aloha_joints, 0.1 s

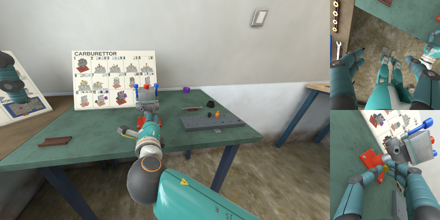R joints 25 3 -44 86 -63 -53 103, 546 -3 50, 99 0 -15, 13 -43 89, 5, tips 0 -12 145, 12 10 146, -12 11 146. L joints 85 79 -66 125 -81 88 -4, 370 239 221, 0 -1 -100, 35 -94 1, 95, tips 0 56 146, 12 -55 147, -12 -56 147. Torso joints 480. Base. Head -9 29. Camera 199 -14 281, 87 -13 -48, -15 -99 0
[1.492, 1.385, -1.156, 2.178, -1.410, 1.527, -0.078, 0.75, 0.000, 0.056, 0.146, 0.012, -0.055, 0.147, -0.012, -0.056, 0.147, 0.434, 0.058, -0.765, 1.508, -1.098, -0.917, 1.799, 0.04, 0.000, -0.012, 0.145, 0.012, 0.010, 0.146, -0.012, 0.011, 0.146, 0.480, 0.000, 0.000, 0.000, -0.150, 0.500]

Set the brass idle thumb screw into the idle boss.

[1.493, 1.388, -1.154, 2.183, -1.409, 1.528, -0.075, 0.75, 0.000, 0.056, 0.146, 0.012, -0.055, 0.147, -0.012, -0.056, 0.147, 0.426, 0.059, -0.772, 1.524, -1.092, -0.924, 1.781, 0.00, 0.000, -0.001, 0.140, 0.012, 0.002, 0.142, -0.012, 0.001, 0.142, 0.480, 0.000, 0.000, 0.000, -0.147, 0.499]
